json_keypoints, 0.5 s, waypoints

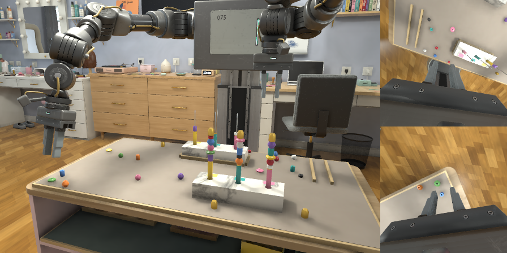R 693 -435 88, 24 -7 -97, -27 -96 1, 32. L 410 140 233, 0 0 -100, 8 -100 0, 27. Base. Camera 1308 133 355, -93 -26 -25, -27 96 0
{"right": {"points": [663.9, -426.0, 203.7, 700.0, -410.1, 87.5, 686.0, -459.7, 87.8]}, "left": {"points": [409.8, 139.6, 353.2, 411.9, 116.3, 233.2, 408.1, 163.7, 233.3]}, "base": [0.0, 0.0, 0.000]}

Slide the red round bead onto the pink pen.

{"right": {"points": [661.0, -429.3, 203.4, 697.9, -413.0, 87.5, 684.0, -462.7, 87.5]}, "left": {"points": [410.0, 137.3, 353.3, 412.1, 114.2, 233.2, 408.3, 161.6, 233.4]}, "base": [-0.1, 0.0, 0.101]}
